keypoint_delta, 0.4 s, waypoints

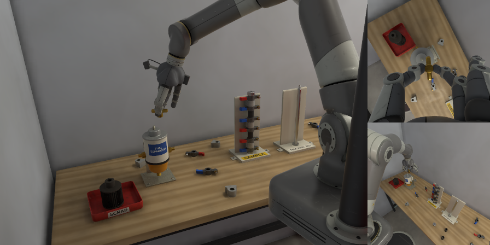R -107 354 1076, -36 93 9, 21 -1 98, 15, tips 0 -20 175, 30 106 172, 0 18 178, -30 94 176. Camera 642, -2 36 93, 100 6 0

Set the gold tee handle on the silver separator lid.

R478502493505500494490501467t500520491i500502499m500468484r500500500
